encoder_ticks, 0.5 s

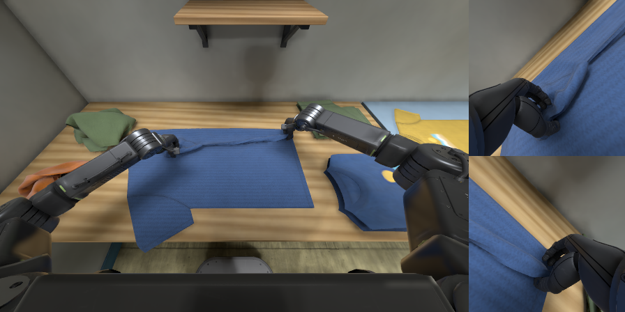R joints 72 45 -85 84 -130 53 -130, 639 -238 22, 1 0 -100, 100 0 1, 31, tips 13 18 104, 18 61 105, 3 61 105, -10 61 102, -23 63 91. L joints 39 55 -51 112 31 -67 52, 542 244 23, 8 0 -100, -100 0 -8, 31, tips 13 -18 104, 17 -61 105, 4 -61 105, -10 -60 103, -23 -62 91. Torso joints 660. Base. Head 0 52. Camera 130 0 523, 61 0 -79, 0 -100 0
2873,2564,1076,3001,571,2656,571,31,13,18,104,18,61,105,3,61,105,-10,61,102,-23,63,91,2493,2674,1472,3326,2405,1289,2639,31,13,-18,104,17,-61,105,4,-61,105,-10,-60,103,-23,-62,91,660,0,0,2048,2048,2640

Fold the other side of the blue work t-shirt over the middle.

2859,2623,1074,3114,536,2684,628,30,13,17,104,18,61,105,4,61,105,-10,61,102,-23,63,91,2470,2719,1477,3397,2442,1250,2661,30,13,-17,105,18,-61,105,4,-62,105,-10,-61,103,-24,-62,92,660,0,0,2048,2047,2640
